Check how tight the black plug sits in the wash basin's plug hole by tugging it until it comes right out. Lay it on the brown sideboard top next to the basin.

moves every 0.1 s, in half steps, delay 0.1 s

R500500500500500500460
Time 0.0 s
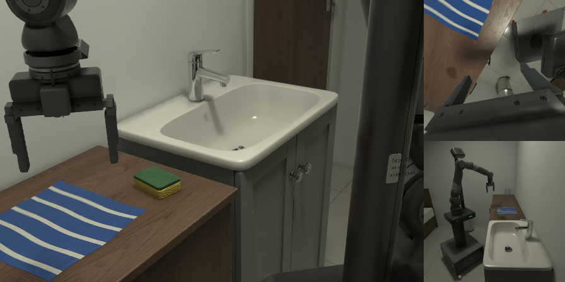C524 R451571404500600501599500517110e546480402

R507504516500498500460
R519510540501494501460
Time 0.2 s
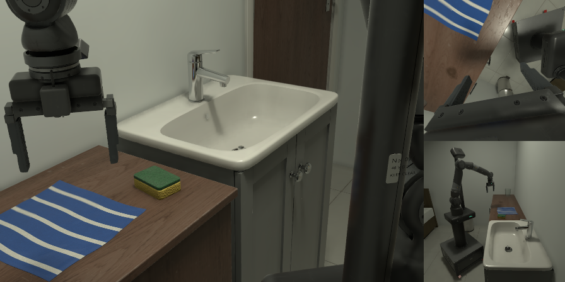C524 R451571405500600501598500518110e546480402

R531516567501490501500
R540520586501488501500
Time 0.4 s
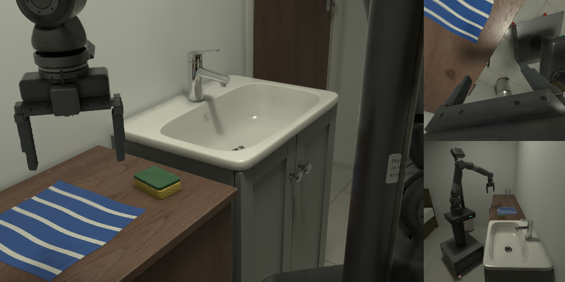C524 R454572412500600501598500521101e549479403

R544524596504488502460
R547524602504486502464
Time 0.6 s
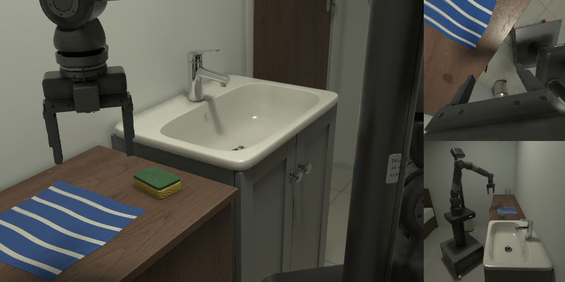C524 R459575422499600502597501526083e551478405

R547524605504486502500
R547524605503486503500
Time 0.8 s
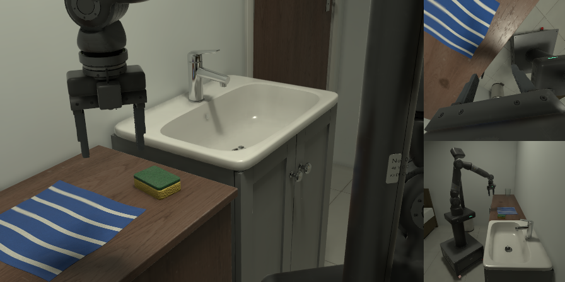C524 R464578433498600503595501531070e553478406

R548524603504484502500
R548526603504484502500
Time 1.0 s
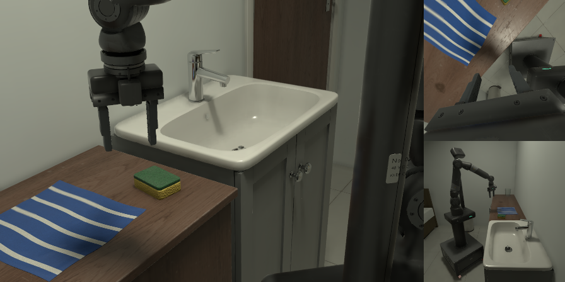C524 R469580444497600504593501536056e555478408

R548526603504486502500
R548526603503486500500
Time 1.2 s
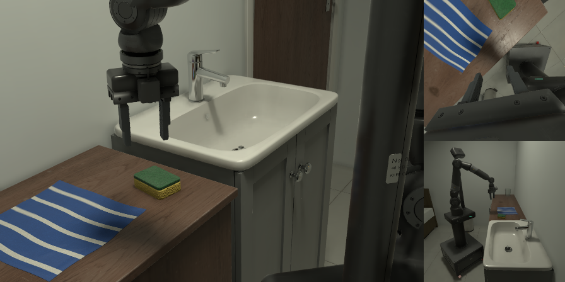C524 R474583454496600505591502541056e555478410

R547524605503486500500
R547524605503486503500
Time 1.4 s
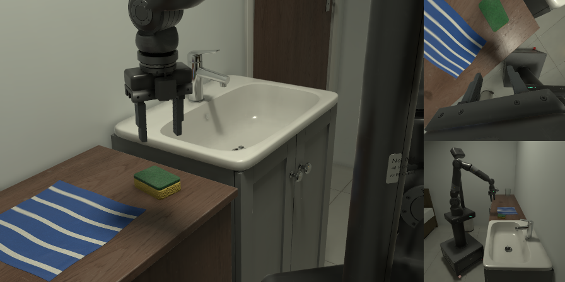C524 R479586465496600505589501546056e554478413

R548526603503486503500
R548526603504486502500
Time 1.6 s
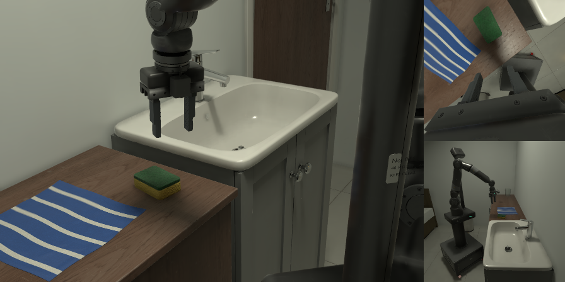C524 R484589476494600505586502550056e553479416

R547526605504486502500
R547524605504484502500
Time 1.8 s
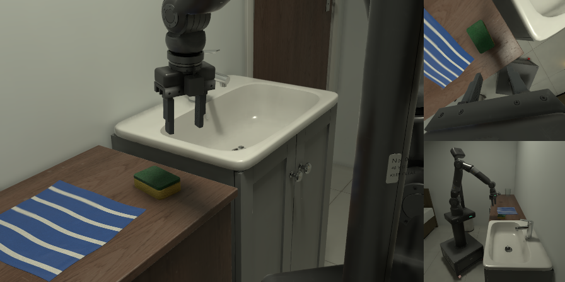C524 R489591487494600506584502555056e551480420

R548526603504484502500e476516545
R548524603504486502500
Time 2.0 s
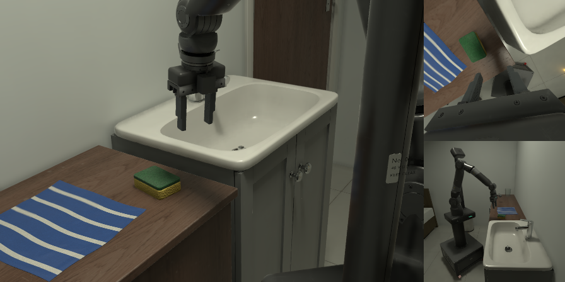C524 R494594498493599507580502560056e549482425

R548526603504486502500
R547524605504486502500
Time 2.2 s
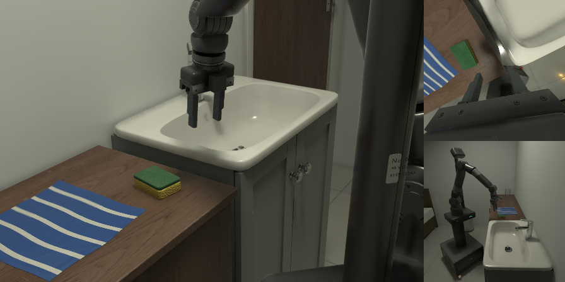C524 R499597509492599508577501564056e547484431

R547526605503486503500
R547526605503486503500
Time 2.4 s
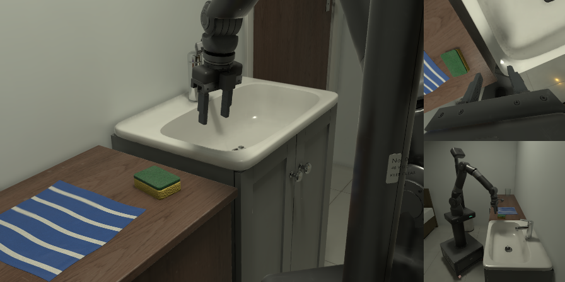C524 R504599520491599508574502568056e545487438

R548526603504486502500
R547524602504484502500
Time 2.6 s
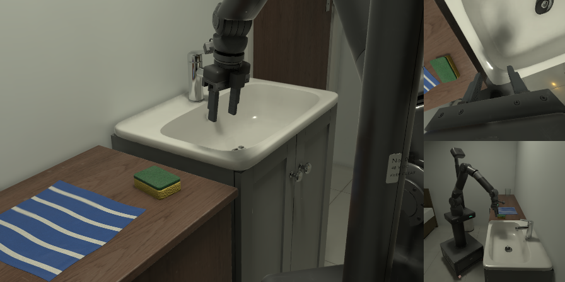C524 R509602530490599508570501571056e545490446

R548524603504484502500
R547526605504486502500
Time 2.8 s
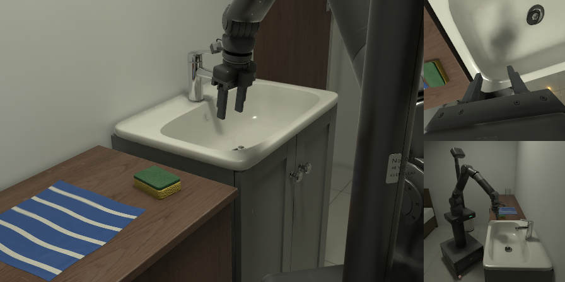C524 R514605541488599509565501576056e546494454

R545530603504486502500
R544534602503486503500
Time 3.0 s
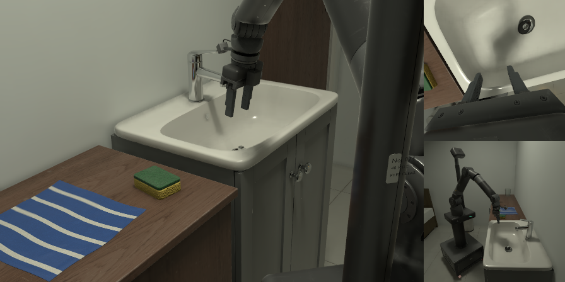C524 R519608552488599509562500579056e547500462

R540538600503488503500
R537544600
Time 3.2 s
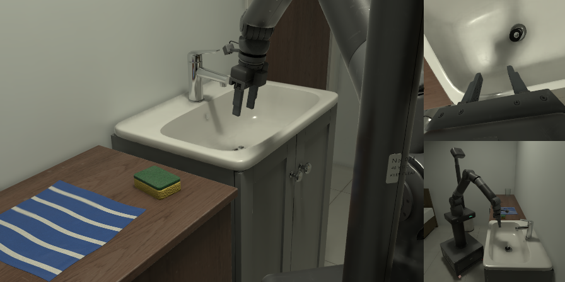C524 R523612563486599509558501582056e550506471

R527556596e502578575
R517570588e497588572
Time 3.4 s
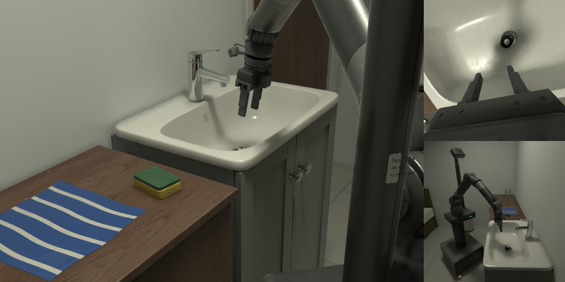C524 R526617573486599509557501582056e550514479

R501584568e493586562
R482594545e486580549
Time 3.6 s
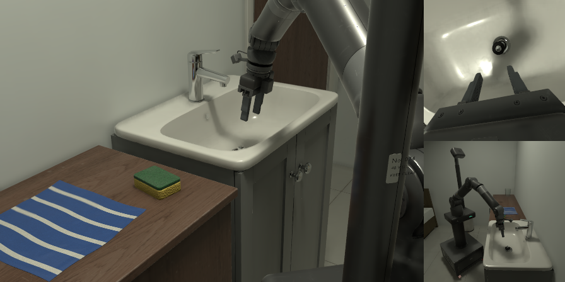C524 R527626581486599509557501582056e550524486

R472590526e482568536
R475578518e484558526
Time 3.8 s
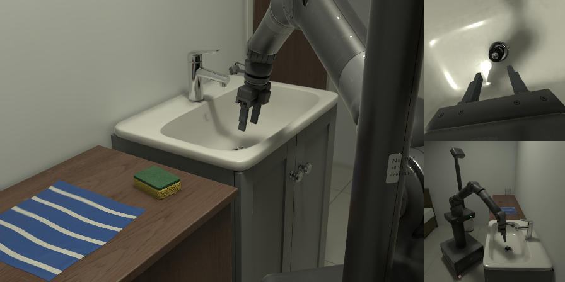C524 R524636584486599509557501582056e548532490

R483560514
R487544507
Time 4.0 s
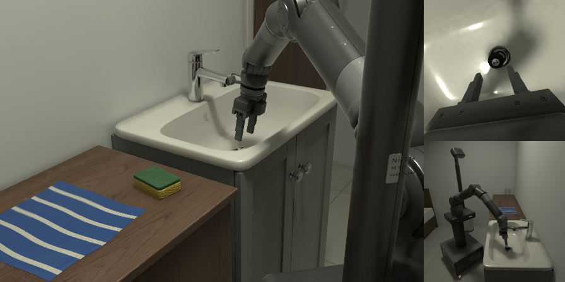C524 R522643585486599509557500582056e546537492

R494526503
R497512500
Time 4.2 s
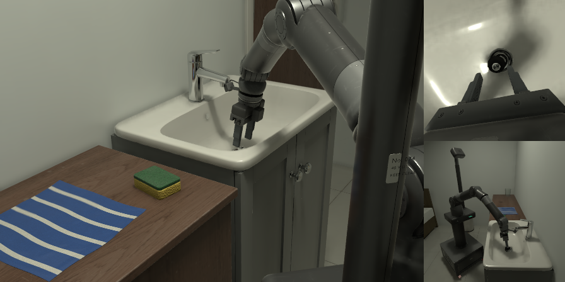C524 R521646585486599509557500582056e546539493

hold
hold
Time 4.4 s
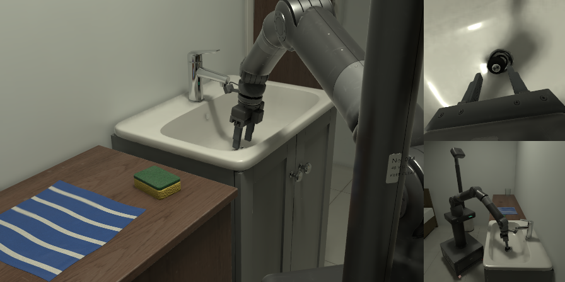C524 R521646585486599510557500582056e546539493

hold
R500498500
hold
R500496500
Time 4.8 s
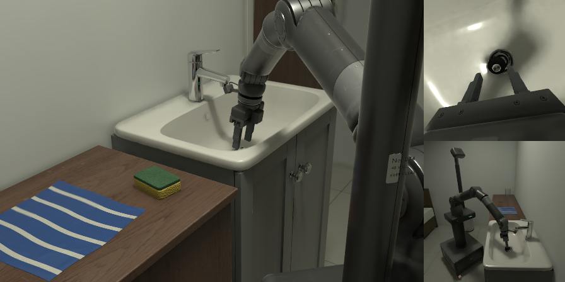C524 R521646585486599510557500582056e546539493

hold
hold
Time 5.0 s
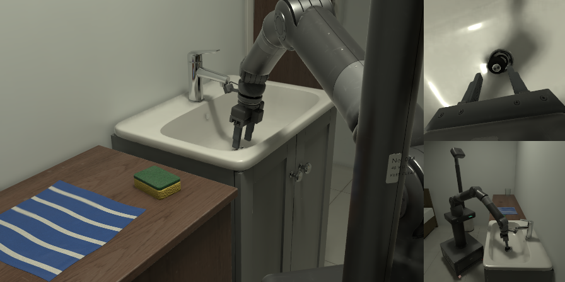C524 R521646585486599510557500582056e546539493

hold
R500516508500500500460
R500532514501500501460
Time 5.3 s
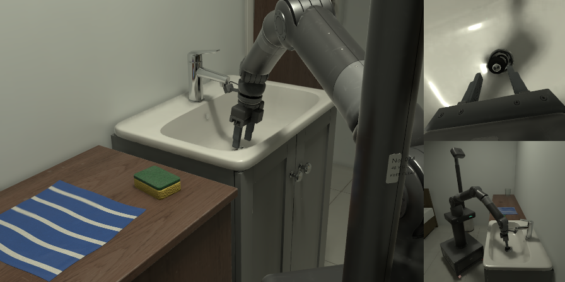C524 R521646585486599510557500582056e546540494

R501534513500500500460
R501520510
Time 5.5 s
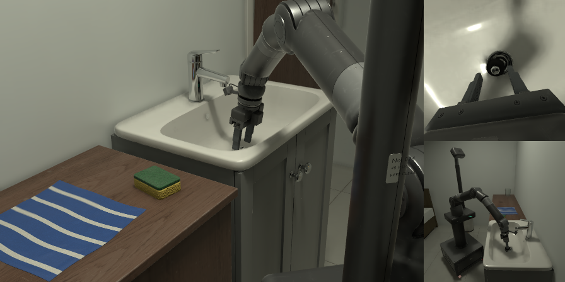C524 R521650587486598510557500582056e546544495

R500512506
R500504503501500501460
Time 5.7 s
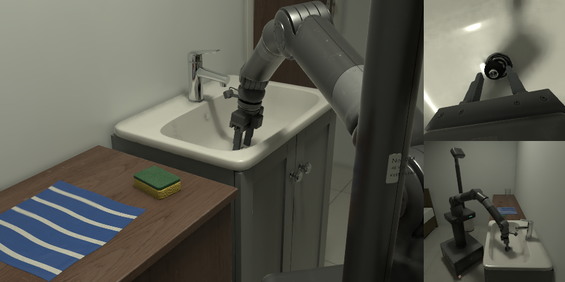C524 R521652588486599510557500582042e546545496

R500500500501500501462
R501498499500500500500
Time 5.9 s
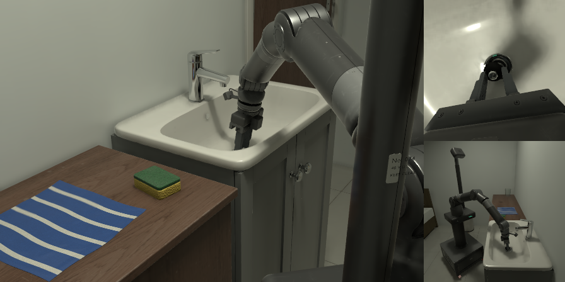C524 R521652588485598510557500582025e546545496

hold
hold
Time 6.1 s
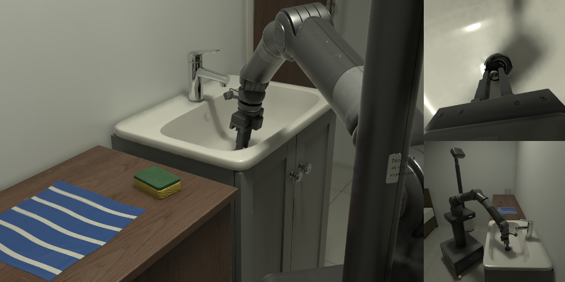C524 R521652588486598510557500582020e546545496

hold
hold
R500490500
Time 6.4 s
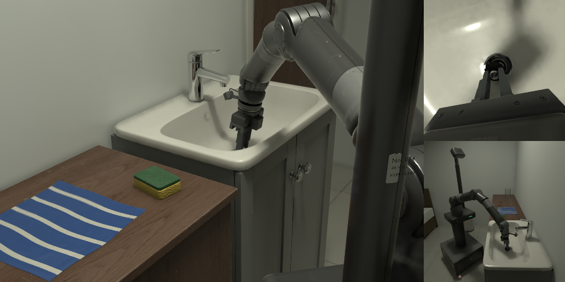C524 R521652588486598510557500582019e546545496

R500478500
R501468499
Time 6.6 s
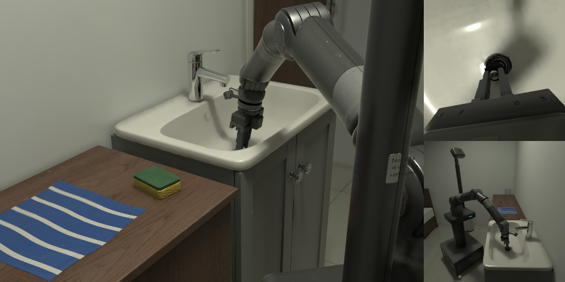C524 R521650588486598510557500582019e546544495

R503464497
R506458497
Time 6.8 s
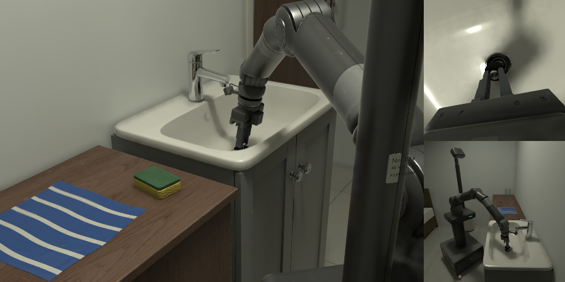C524 R521647588486598510557500582019e546542495

R507456496
R504472496
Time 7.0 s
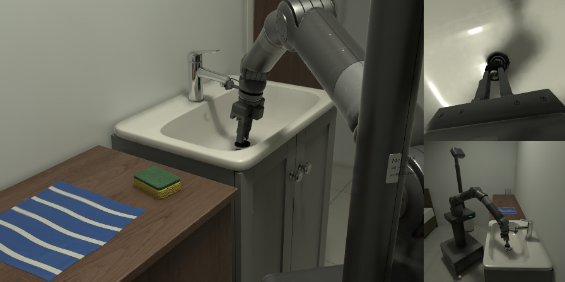C524 R522642587486598510557500582019e547538493

R501488499
hold
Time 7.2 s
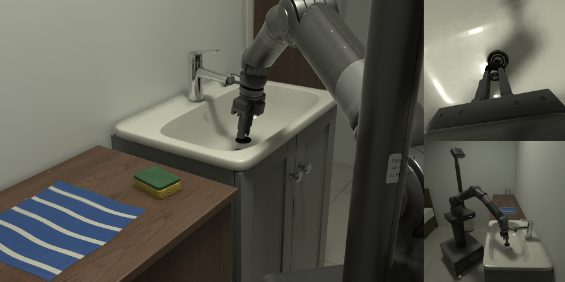C524 R522641587486598510557500582019e547537493

hold
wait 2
R489480486
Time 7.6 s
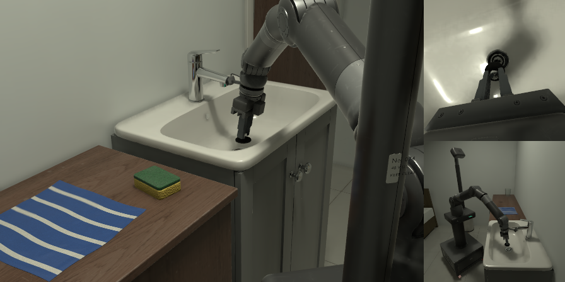C524 R522641587486598510557500582019e547538493

R477458467
R466438452
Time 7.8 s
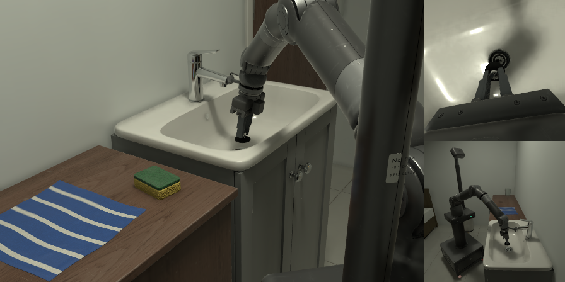C524 R520637584485598510557500582019e546533490

R462434445
R456430439
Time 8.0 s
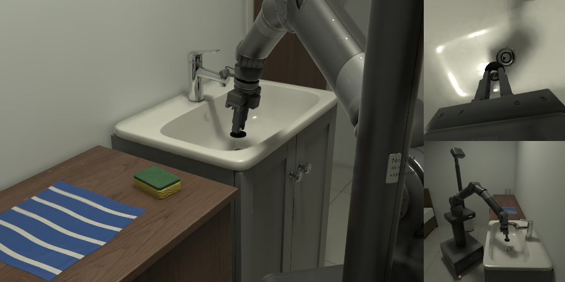C524 R516630579486598510557500582019e545526486

R449430435
R441436432e470440440
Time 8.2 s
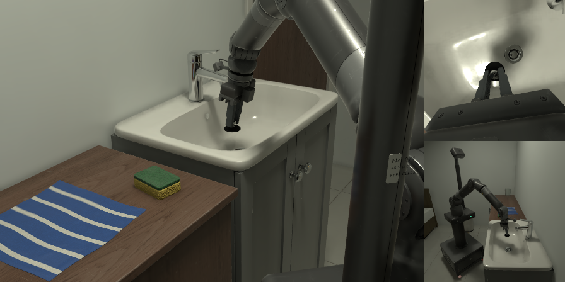C524 R511623572486598510557500582019e543518480

R437442430
R430452429
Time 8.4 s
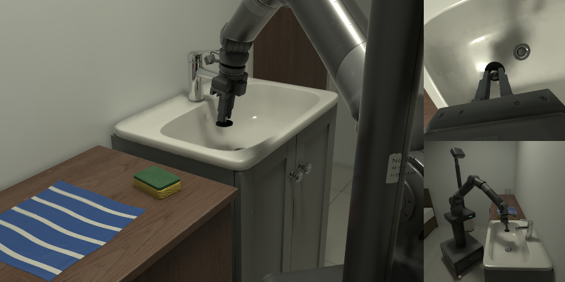C524 R504617565486598510557500582019e539513473

R428458430
R423470430
